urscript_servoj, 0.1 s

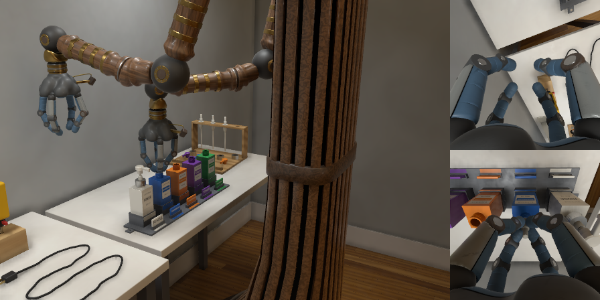R joints -42 6 -11 81 0 -86 8, 396 153 180, 2 0 -100, 71 71 1, 9, tips 0 -13 180, 15 0 178, 0 15 180, -14 0 179. L joints 32 13 -22 95 6 -107 17, 614 364 340, 0 -1 -100, -91 -43 0, 50, tips 0 35 178, 34 0 179, 0 -35 179, -35 0 179. Torso joints 748. Base. Camera -549 1271 698, 49 -82 -30, -86 -52 0
servoj([-0.7335, 0.1062, -0.1991, 1.4183, -0.0017, -1.5084, 0.1469]) # right
rq_move(243) # right
set_thumb([0.000, -0.013, 0.180]) # right
set_index([0.015, 0.000, 0.178]) # right
set_middle([0.000, 0.015, 0.180]) # right
set_ring([-0.014, 0.000, 0.179]) # right
servoj([0.5512, 0.2353, -0.3899, 1.6605, 0.0978, -1.8742, 0.2978]) # left
rq_move(190) # left
set_thumb([0.000, 0.035, 0.178]) # left
set_index([0.034, 0.000, 0.179]) # left
set_middle([0.000, -0.035, 0.179]) # left
set_ring([-0.035, 0.000, 0.179]) # left
set_torso([0.748])
set_base([0.000, 0.000, 0.0000])

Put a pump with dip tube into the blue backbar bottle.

servoj([-0.7332, 0.1060, -0.1990, 1.4145, -0.0008, -1.5036, 0.1464]) # right
rq_move(255) # right
set_thumb([0.000, -0.009, 0.178]) # right
set_index([0.010, 0.000, 0.176]) # right
set_middle([-0.001, 0.009, 0.177]) # right
set_ring([-0.009, 0.000, 0.177]) # right
servoj([0.5511, 0.2363, -0.3898, 1.6591, 0.0984, -1.8742, 0.2978]) # left
rq_move(189) # left
set_index([0.035, 0.000, 0.178]) # left
set_middle([0.000, -0.035, 0.178]) # left
set_ring([-0.035, 0.000, 0.178]) # left
